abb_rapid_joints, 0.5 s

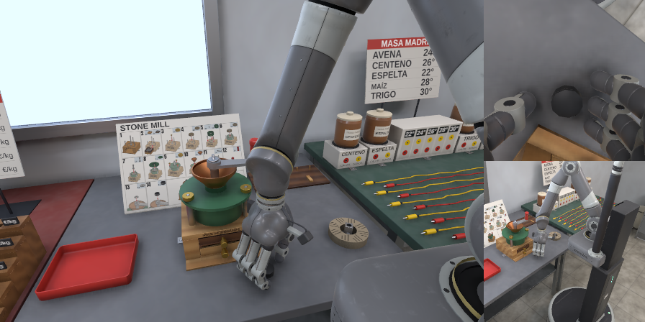R joints -15 31 18 135 -31 20 -72, 367 205 28, -1 3 -100, -55 84 3, 57, tips 0 -44 176, 30 35 178, 0 36 178, -30 35 178. Torso joints 769. Base. Camera -80 323 533, 89 -13 -44, -16 -99 -3
MoveAbsJ [-15.4,30.7,18.2,135.0,-30.9,19.9,-72.3], vmax, fine, tool0;
g_MoveTo 56.7;
Set_thumb [0.0,-43.9,176.3];
Set_index [30.3,35.4,177.9];
Set_middle [0.0,36.1,178.2];
Set_ring [-30.3,35.0,178.0];
Set_torso [768.9];
Set_base [0.0,0.0,0.0];

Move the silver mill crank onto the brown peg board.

MoveAbsJ [-5.6,18.0,28.4,133.1,-21.5,35.9,-78.6], vmax, fine, tool0;
g_MoveTo 40.7;
Set_thumb [0.0,-33.3,175.5];
Set_index [30.3,30.4,177.9];
Set_middle [0.0,31.1,178.2];
Set_ring [-30.3,30.0,178.0];
Set_base [0.1,0.0,0.0];
